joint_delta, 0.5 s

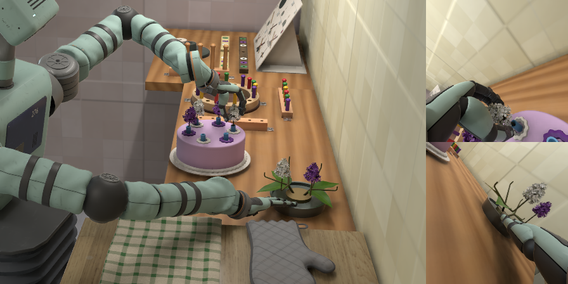R joints 89 15 -84 54 -130 23 -151, 651 139 -18, 25 25 -93, 65 67 36, 25, tips 47 87 62, 22 120 82, 4 130 85. L joints 89 101 -80 122 79 -96 132, 502 445 135, 20 11 -97, -61 -77 -22, 33, tips 12 -14 104, 21 -59 105, 5 -59 105. Torso joints 203. Base. Camera 837 -1318 857, -20 89 -41, 97 23 4

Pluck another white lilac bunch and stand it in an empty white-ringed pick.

R502498495496514503491498t500500500i500501500m500495505 L500499500499501500499509t500505500i500494500m500493500 B500500500
